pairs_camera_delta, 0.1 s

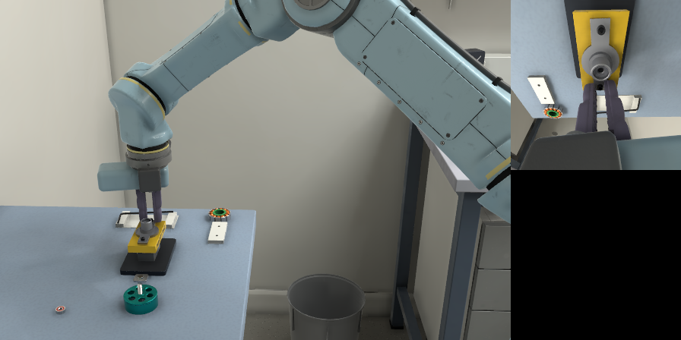R -162 70 948, 1 92 40, -99 7 -14, 10. Base. Camera 502, -1 -92 -40

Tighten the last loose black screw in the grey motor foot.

position x=-1 y=+0 z=-1 rotation rx=+0.0 ry=+0.9 rz=+0.4 grip=-10 | base forward=+0 left=+0 turn_left=+0.0
